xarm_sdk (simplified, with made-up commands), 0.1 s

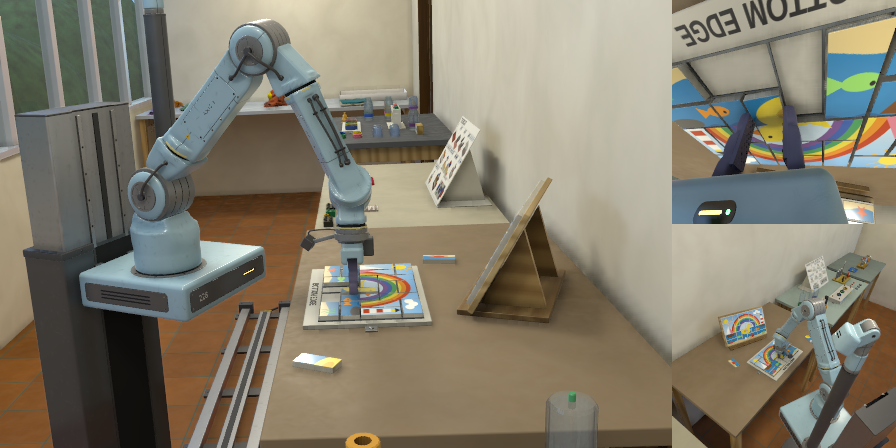R 507 23 28, 5 -11 -99, -42 90 -12, 34. Base. Camera 1148 -1311 532, -44 86 -25, 90 44 -4
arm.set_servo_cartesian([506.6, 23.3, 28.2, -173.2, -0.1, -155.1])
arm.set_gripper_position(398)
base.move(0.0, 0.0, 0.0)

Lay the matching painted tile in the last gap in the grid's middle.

arm.set_servo_cartesian([506.7, 23.5, 27.7, -173.2, 0.0, -155.2])
arm.set_gripper_position(284)
